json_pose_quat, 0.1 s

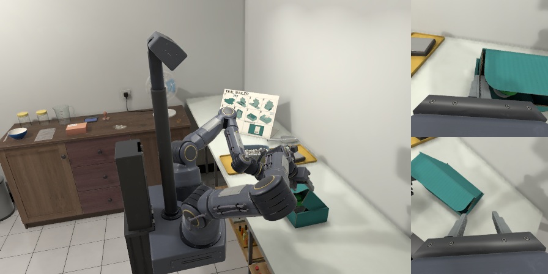R 474 -142 227, 59 17 -79, 62 -72 32, 58. L 498 105 118, 86 1 -50, 3 -100 2, 1. Base. Camera -96 -1046 935, 19 88 -43, 97 -23 -4
{"right": {"position": [0.474, -0.142, 0.227], "rotation": [0.044, 0.868, 0.375, 0.323], "gripper": 0.058}, "left": {"position": [0.498, 0.105, 0.118], "rotation": [0.002, 0.867, 0.018, 0.498], "gripper": 0.001}, "base": [0.000, 0.000, 0.000]}

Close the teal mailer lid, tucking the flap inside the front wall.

{"right": {"position": [0.479, -0.131, 0.230], "rotation": [0.054, 0.850, 0.443, 0.280]}, "left": {"position": [0.498, 0.104, 0.118], "rotation": [0.004, 0.866, 0.019, 0.499], "gripper": 0.000}}
